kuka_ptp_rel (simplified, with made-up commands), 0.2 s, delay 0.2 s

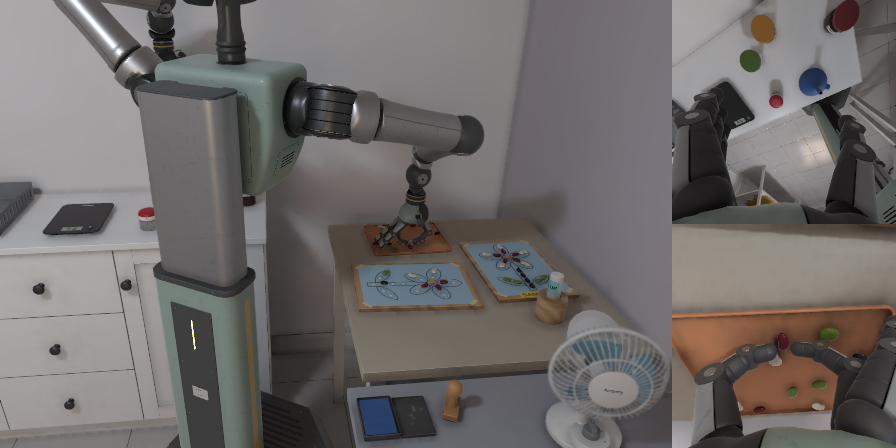R joints 72 49 -100 87 -65 -8 2, 506 -311 17, -3 3 -100, -58 81 4, 14, tips 0 -17 128, 23 103 129, 0 15 131, -23 103 129. L joints 14 134 -5 126 -70 41 -144, 341 443 427, 0 0 -100, 0 -100 0, 126, tips 0 76 145, 23 -74 147, 0 -74 147, -23 -74 147. Torso joints 775. Base. Camera -990 -733 839, 82 37 -44, 42 -91 1

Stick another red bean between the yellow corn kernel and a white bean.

R: PTP_REL {A1 -0.21, A2 -0.26, A3 -0.07, A4 -0.56, A5 0.27, A6 0.05, A7 -0.29}
R: GRIP(14.0)
